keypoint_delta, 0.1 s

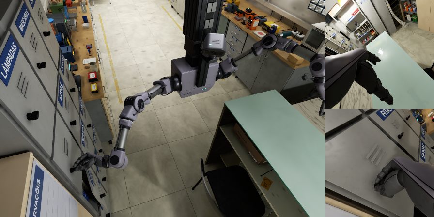R -444 936 456, -80 4 -59, -59 7 80, 6, tips 13 35 124, 21 53 124, 5 58 125, -12 59 122, -29 52 109. L 831 788 742, 0 100 0, -36 0 93, 96, tips 15 12 123, 26 -105 124, 5 -106 125, -16 -106 122, -40 -102 103. Base. Camera 2248, 0 74 68, 100 0 0

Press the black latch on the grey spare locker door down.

R499513503498474503505483491t511540478i499483491m500488494r501492497l500500500 L500500500 B500500500
